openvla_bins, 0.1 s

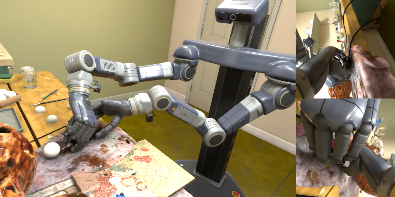R -218 127 566, -52 85 -5, 80 47 -38, 9, tips 15 30 124, 15 64 126, 7 44 70, -10 41 63, -22 40 57. L -171 103 636, -57 69 -44, 81 42 -41, 29, tips 14 -26 124, 21 -72 125, 4 -69 124, -12 -66 122, -28 -68 109. Camera 1175, 10 -92 -38

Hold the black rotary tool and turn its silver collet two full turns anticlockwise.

129 128 128 142 122 147 24 128 128 128 128 128 128 128 128 128 128 128 129 128 128 128 128 128 128 128 128 128 37 128 128 128 128 128 128 128 128 128 128 128 128 128 128 128
